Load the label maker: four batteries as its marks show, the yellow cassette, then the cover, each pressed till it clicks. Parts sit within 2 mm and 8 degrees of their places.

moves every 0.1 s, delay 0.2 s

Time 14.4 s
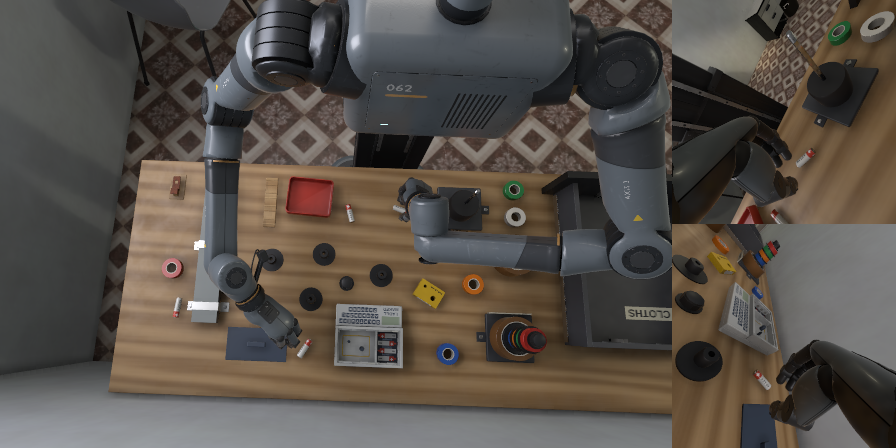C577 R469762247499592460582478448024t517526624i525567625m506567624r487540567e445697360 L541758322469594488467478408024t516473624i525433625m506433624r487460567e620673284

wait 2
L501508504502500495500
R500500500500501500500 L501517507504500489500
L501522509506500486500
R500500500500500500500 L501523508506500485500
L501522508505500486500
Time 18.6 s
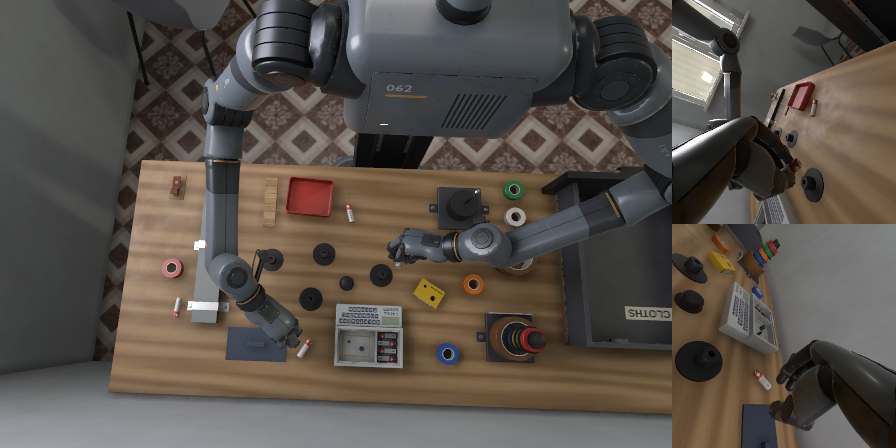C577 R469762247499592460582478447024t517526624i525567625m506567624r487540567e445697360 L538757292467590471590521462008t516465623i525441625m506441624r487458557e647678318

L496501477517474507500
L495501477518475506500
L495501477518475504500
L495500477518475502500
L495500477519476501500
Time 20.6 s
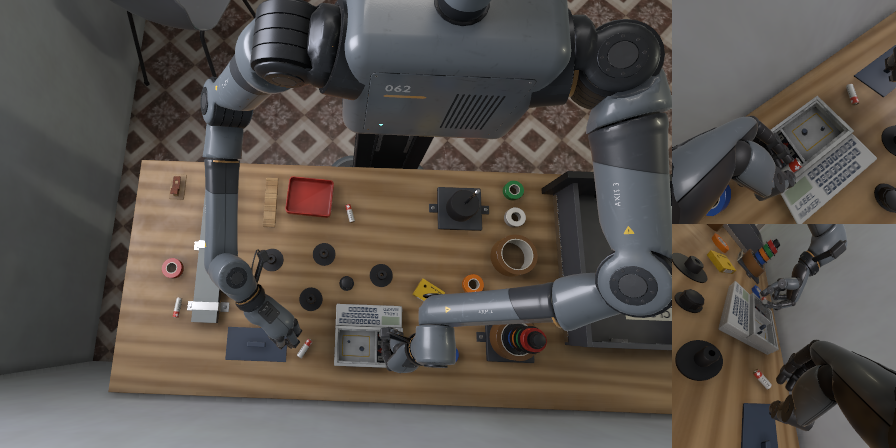C577 R469762247499592460582478447024t517526624i525567625m506567624r487540567e445697360 L530765246487583554516448584008t517465623i525441625m506441624r486457556e603651268

hold
hold
hold
hold
L499507500501500500500
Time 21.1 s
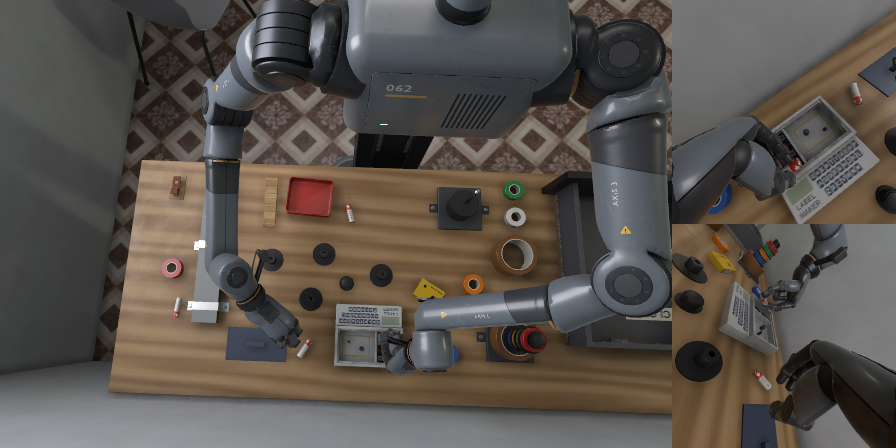C577 R469762247498592460582478447024t517526624i525567625m506567624r487540567e445697360 L530765246488583555514447584008t517465623i525441625m506441624r486457556e601651268

L497513499
L497514500
L499511500
L502506500t502482493i499512495
L504502500500500499500
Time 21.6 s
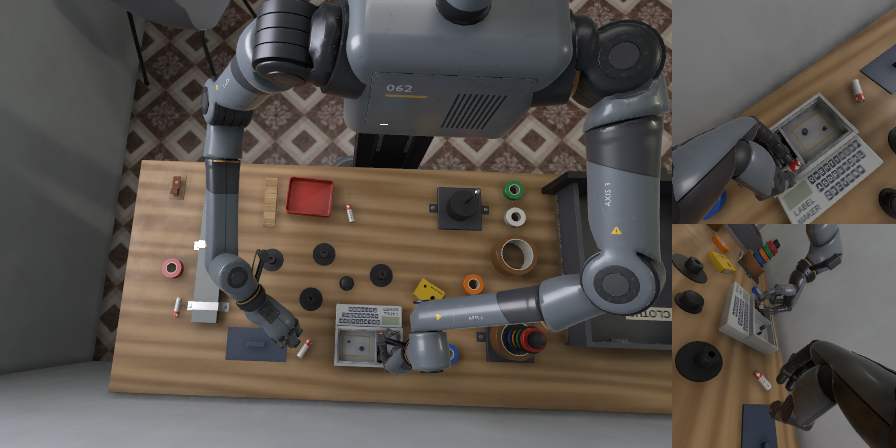C577 R469762247498592460582478447024t517526624i525567625m506567624r487540567e445697360 L529769246488582555514446583008t517465623i525441625m506441624r486457556e599655269

L503501500500500495500
L499501500500500492500t502486496i499509497m500506498
L499500500500500493500t501495499i500503499m500502499
L499500499500500495500t500501500i500499500m500499500
L499499499t500501500i500499500m500498500
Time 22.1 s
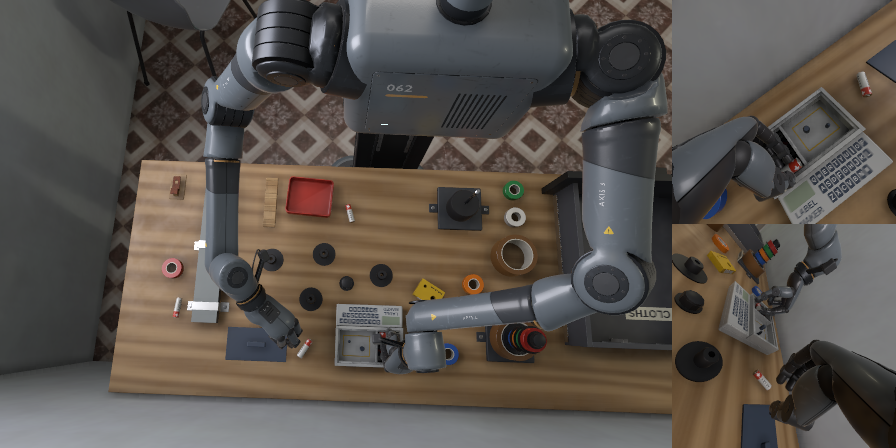C577 R469762247498592460582479447024t517526624i525567625m506567624r487540567e445697360 L530771246493583555511445583008t516466623i525441625m506441624r486457556e596656269

L499498500499500499500t500501500i500498500m500497500
L499495501493499499500t500502500i500498500m500497500
L499493502486499497500t501498500i500502500m500501500r500503510
L498493503482499497500t501493499i500504499m500503500r500503509e503493498
L498496504482499497500t500497500i500502500m500502500r500502509
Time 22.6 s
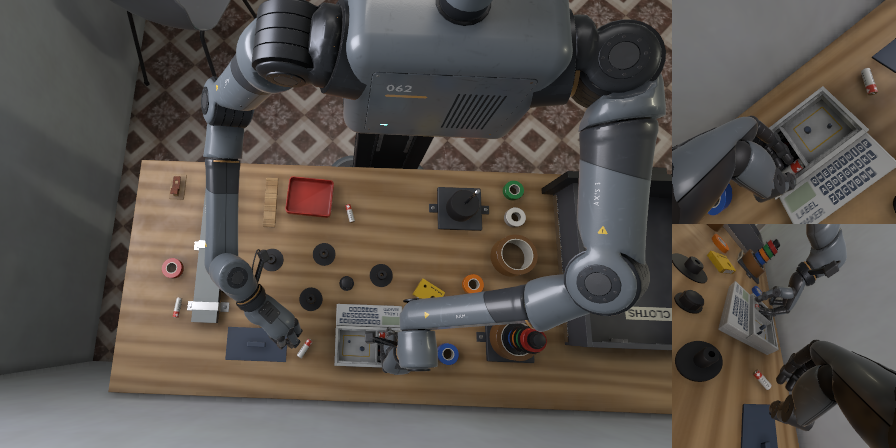C577 R469762247498592460582479447024t517526624i525567625m506567624r487540567e445697360 L529770245497585552507448585013t516468624i525439625m506438624r486457556e595654269

L499498503486499498500m500501500
L499499502490499499500
hold
L500500501498500500500t500501500
hold
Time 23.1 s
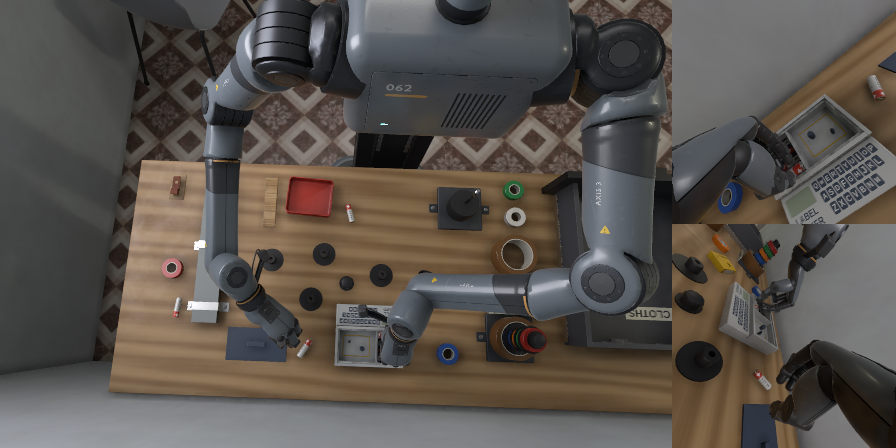C577 R469762247499592460582478447024t517526624i525567625m506567624r487540567e445697360 L529768246501597526504474596008t517465623i525441625m506440624r487460567e596654269

hold
L501501500t500497500i500504500m500503500
Lt500495500i499506500m500505500
L501501500i499507499
L500501500t500495500m500505500
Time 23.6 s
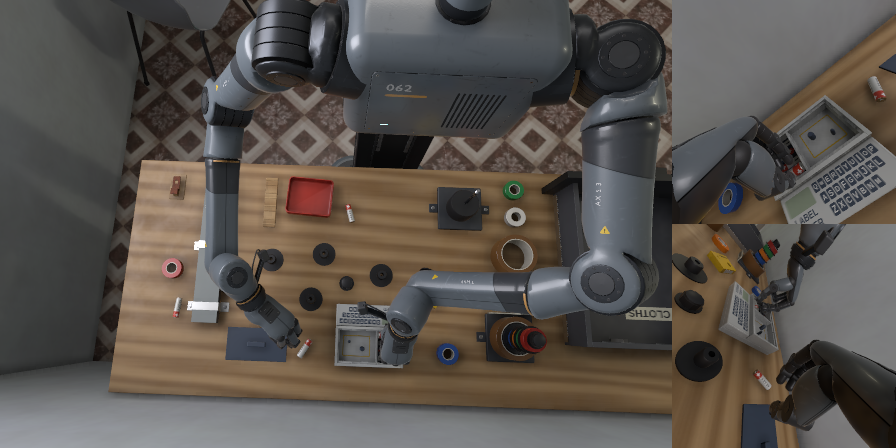C577 R469762247499592460582478447024t517526624i525567625m506567624r487540567e445697360 L529768246501597524504476597008t517466624i525441625m506441624r487460567e596655269

L500504500t500496500m500505500
L500507500t501495498i500503499m500502499r500500499
L500510500t502482493i499510497m500508496r500500497
L500512501t503477490i499513495m500509495
L500506503t504475488i499515494m500511494r500500497
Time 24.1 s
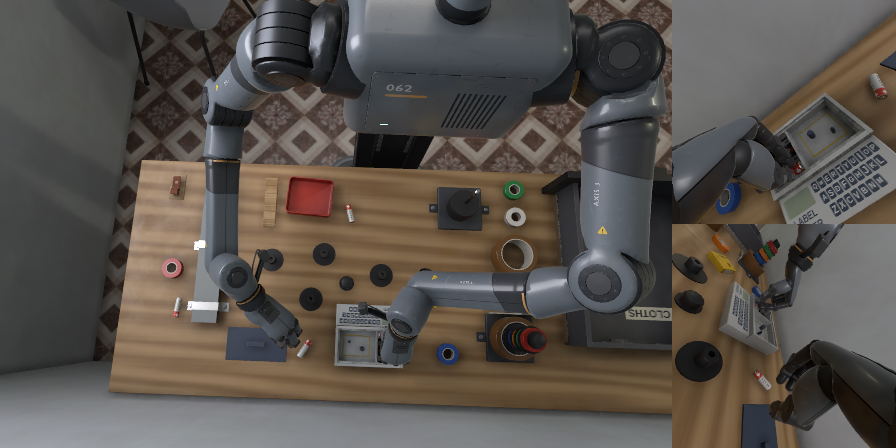C577 R469762247498592460582478447024t517526624i525567625m506567624r487540567e445697360 L529770246501597524504476597000t517460624i524448624m506448624r487460567e596656269

L501500503t503481491i499512495m500507496r500500497
L501503502t503487495i499509497m500505498r500500497e497499499
L500509501i499509496r500499498
L500512502i499509497m500503499
L501515503t502492497i500506498m500501500
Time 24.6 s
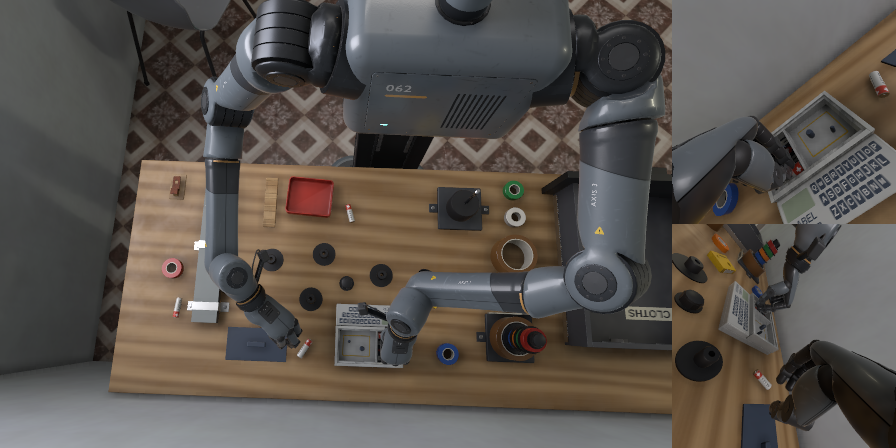C577 R469762247499592460582478447024t517526624i525567625m506567624r487540567e445697360 L529772245501597524504476597000t516457622i524449625m506451622r487460562e595657270

L502516503t502496499i500503499m500499501r500500501
Lr500500502
L502516503
Li500503499
R501501497501500500500 L502514504501500500500
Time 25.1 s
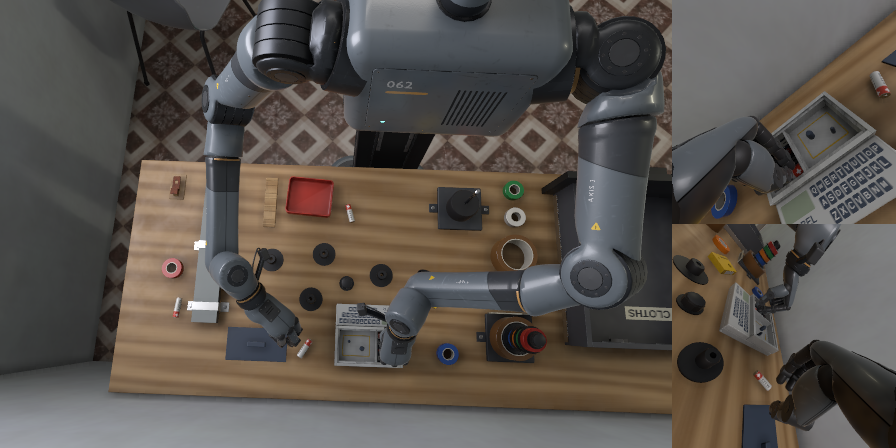C577 R469761248498592460582478447024t517526624i525567625m506567624r487540567e445697360 L529772245501597524504476597000t515459623i524450625m506451622r487459562e594658270

R507506491507499500500 L502504504
R513511484513499499500 L503491504
R517512480516499499500 L505477507t502494498e512481495
R519512482517499500500 L507467510t502493498i500504498m500502499e515474494
R519513484517499500500 L509469515t502492498i500505498r500500499e514475495
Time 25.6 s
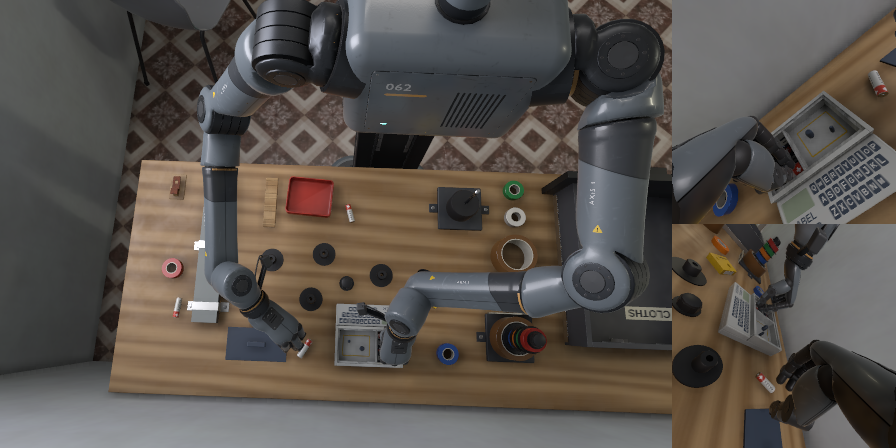C577 R472764245499595469583483446024t517526624i525567625m506567624r487540567e443697354 L529771246501597525504475597000t516459623i524449625m506449624r487459563e596656269

R517514486516499499500 L509476515t502491497m500502499e513480497
R512515489512499499500 L505487509t502490497i500506498m500503499r500500498e508490499
R506516493507499500500t500503500i500498500m500497500 L501496502t502490496i499507497m500503498
R503516498t500505500i500495500m500495500 L500500500t502489496m500504498r500500498
R501515500t500505500 Lt501496499i500504499m500501500r500500497
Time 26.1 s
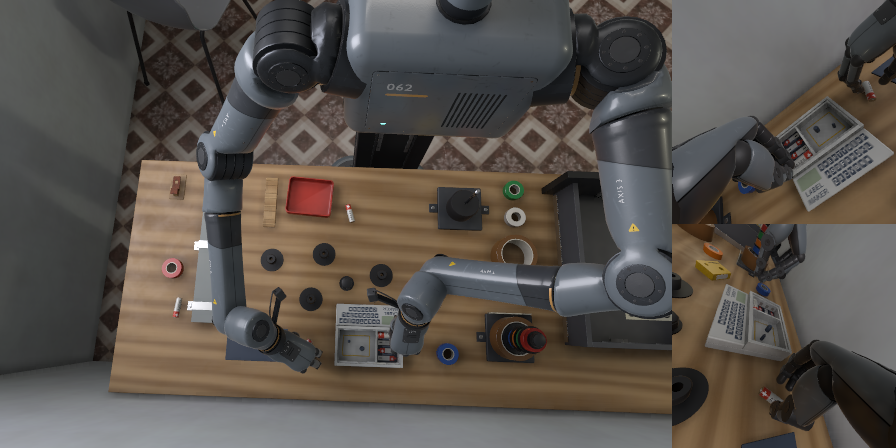C577 R481772237500600498584499445024t517526624i525567625m506567624r487540567e445696331 L533757252501597524504476597000t516457623i524448625m506449624r487459562e603645267

R500509501t500505500i500495500m500495500 Lt501499499i500502499m500499500r500499498
Rt499505500i500495500m500495500 Lm500499500
Rt500505500i500495500m500495500 Li500502499r500500501
Rt500506500i500495500m500495500
Rt500502499m500499500 Lm500501500r500501502
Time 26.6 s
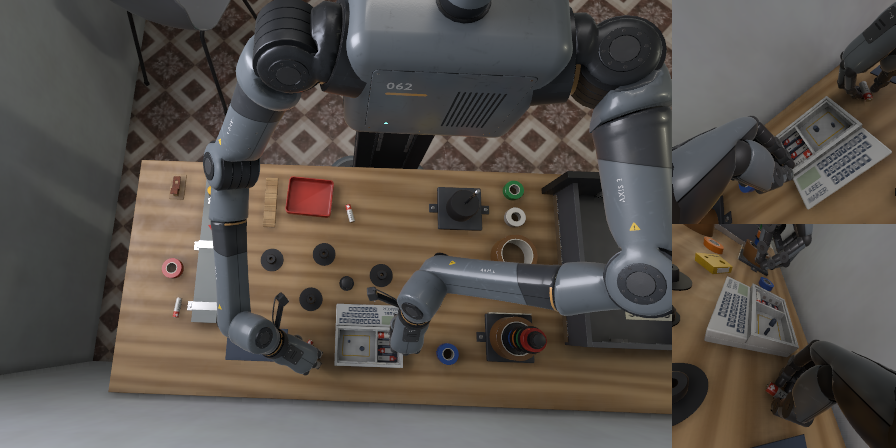C577 R481777237500600500584500446013t517531624i525561625m506561625r487540567e448697327 L533757252501597525504475597000t516459623i524448625m506449624r487458559e603645267

Rt500510497i500497499m500498499r500500499
Rt501518494i500494497m500495497r500500497 Lr500500501
Rt502523492i499492496m500492496
Rm500492496r500500497
Ri499491497m500492496r500500497
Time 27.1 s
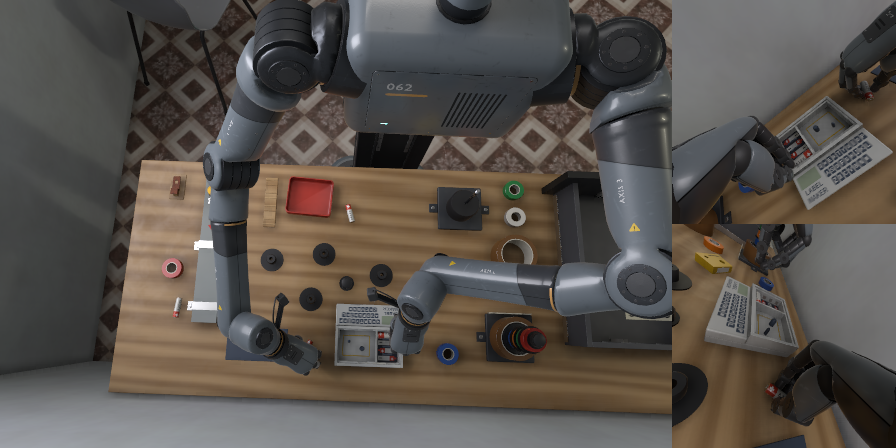C577 R481777237500600500584500446010t517532624i524558625m506558625r487540566e448697327 L533757252501597525504475597000t516459623i524448625m506449624r487459561e603645267

Rr500500497
Rr500500497
Rr500500497 L500501498
hold
Rr500501497
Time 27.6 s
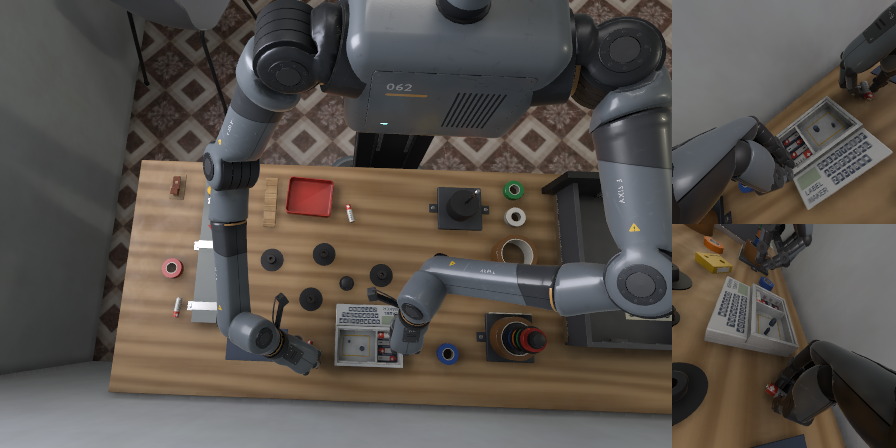C577 R481777237500600500584500446008t517533623i524558624m506558624r487540561e448697327 L533757252501597525504475597000t516459623i524448625m506449624r487459561e603645267

hold
hold
Rr500501499e498498498
R501504500e490492495
Re485488492
